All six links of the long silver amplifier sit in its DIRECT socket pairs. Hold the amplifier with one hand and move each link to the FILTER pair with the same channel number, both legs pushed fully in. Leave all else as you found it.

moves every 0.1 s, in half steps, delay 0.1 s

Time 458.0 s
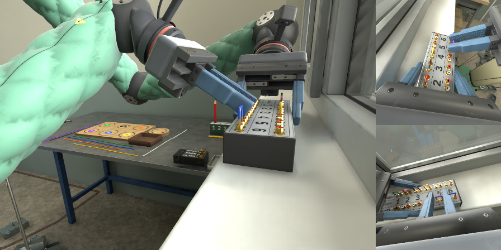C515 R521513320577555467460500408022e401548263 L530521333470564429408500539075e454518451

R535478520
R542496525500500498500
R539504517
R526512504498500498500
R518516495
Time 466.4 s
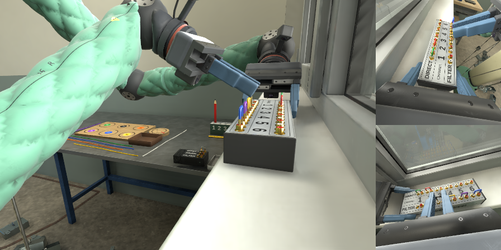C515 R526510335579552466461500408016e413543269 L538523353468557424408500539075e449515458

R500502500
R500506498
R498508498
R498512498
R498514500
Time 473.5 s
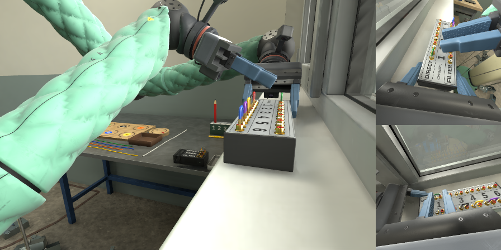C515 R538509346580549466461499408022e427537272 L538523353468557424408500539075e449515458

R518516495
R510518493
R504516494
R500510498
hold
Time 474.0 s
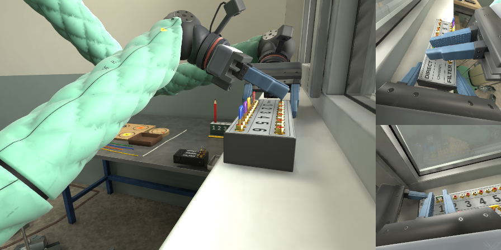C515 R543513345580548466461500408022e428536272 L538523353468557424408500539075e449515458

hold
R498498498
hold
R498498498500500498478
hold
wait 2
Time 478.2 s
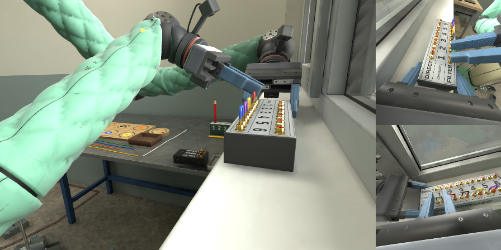C515 R533511349581548466461500408022e426537271 L538523353468557424408500539075e449515458

R498482498490500475500
R498492498488500471500
R498496498488500471500
R498498500493498482500
hold
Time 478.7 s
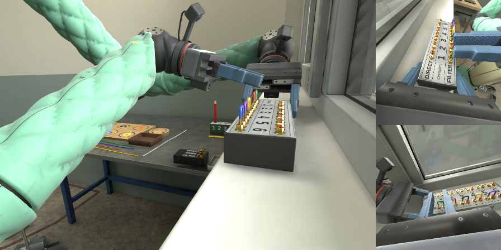C515 R533508349589527462461499408022e429536265 L538523353468557424408500539075e449515458

hold
R496498500500500500478
hold
hold
R498496498
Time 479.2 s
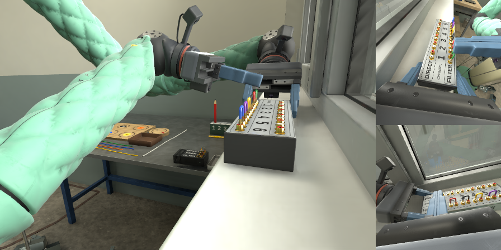C515 R533508349589526463462500408000e429536264 L538523353468557424408500539075e449515458

R498498498
R498508498
R498518498
R498520498
R496522498
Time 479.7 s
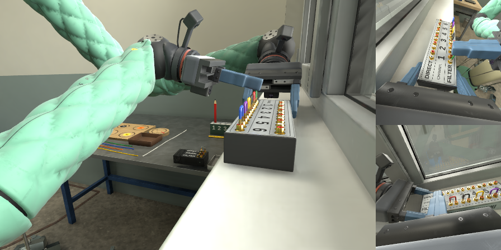C515 R533510349589525463462500408000e428536264 L538523353468557424408500539075e449515458

R496522498
hold
hold
R496494498
R495478492
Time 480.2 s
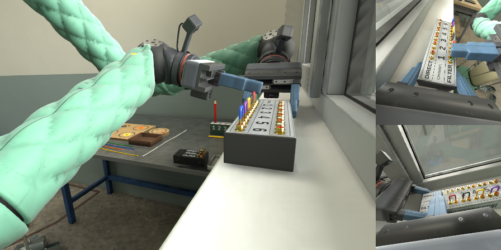C515 R533511349590525463462500408000e428536264 L538523353468557424408500539075e449515458

R486474473
R479484457
R482496463
R491502479
R496510494
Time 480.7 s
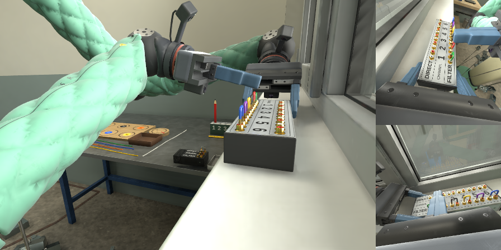C515 R530508342589526463462500408000e426537258 L538523353468557424408500539075e449515458

R496514500 L494508498
R496518500
R498522498
R496522498
hold
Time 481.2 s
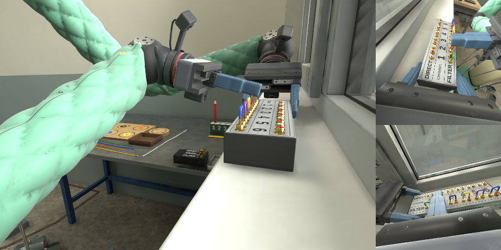C515 R530511342590525463462500408000e425538257 L538523353468557424408500539075e449515458

hold
R496494498
R495478492
R486474473
R479484457
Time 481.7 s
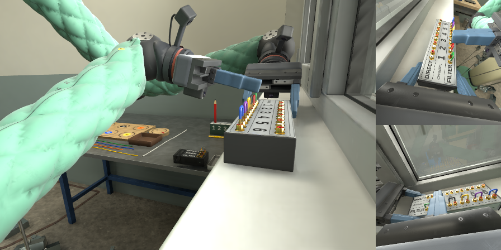C515 R530508341589525463462500408000e425538257 L538523353468557424408500539075e449515458

R482496465
R489502481
R494510494 L494508498
R496516498
R498520500
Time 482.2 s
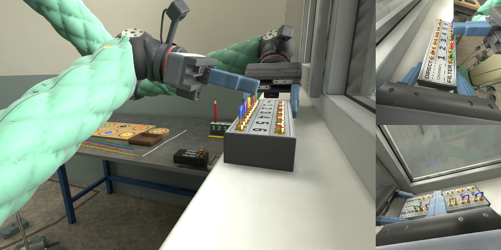C515 R527509335589526463462500408000e422539251 L538523353468557424408500539075e449515458

R498522498
R498522498
hold
hold
R496494496
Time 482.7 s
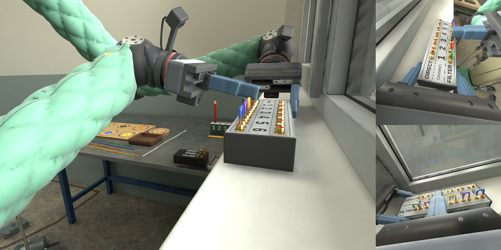C515 R527511335590524463462500408000e421539251 L538523353468557424408500539075e449515458

R495478492
R486474473
R479484457
R482496465
R491502481
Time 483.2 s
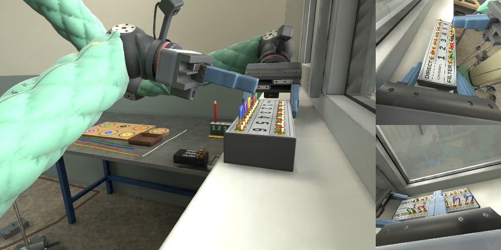C515 R525508329589526463462500408000e420539247 L538523353468557424408500539075e449515458

R496510494 L494508498
R496516498
R496518500
R498522500
R498522498
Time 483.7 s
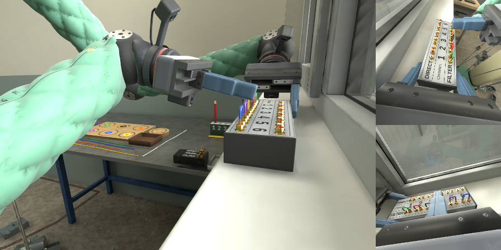C515 R524510327589525463462500408000e418540244 L538523353468557424408500539075e449515458

hold
hold
R496494498
R495478492
R486474473
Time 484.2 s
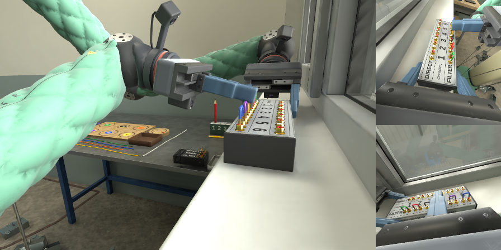C515 R524510327589525463462500408000e418540244 L538523353468557424408500539075e449515458

R479484457
R482496463e494498470
R489502481e501496484
R496510494 L494508498
R498514500
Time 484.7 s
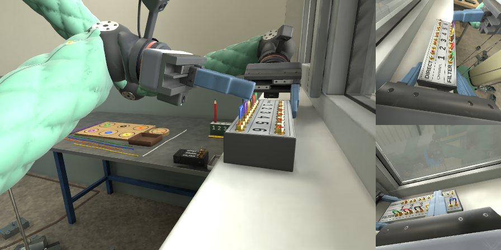C515 R521508320589526463462500408000e416540238 L538523353468557424408500539075e449515458

R498520500
R496522498
R496522498
hold
hold
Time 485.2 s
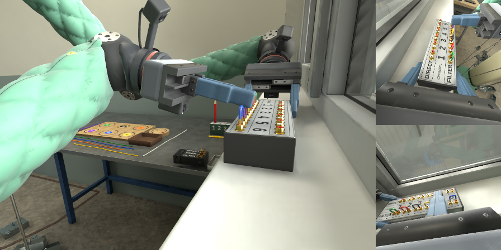C515 R521511320590524463462500408000e415540237 L538523353468557424408500539075e449515458

R494494498
R492478493
R486474473
R479484457
R482496463
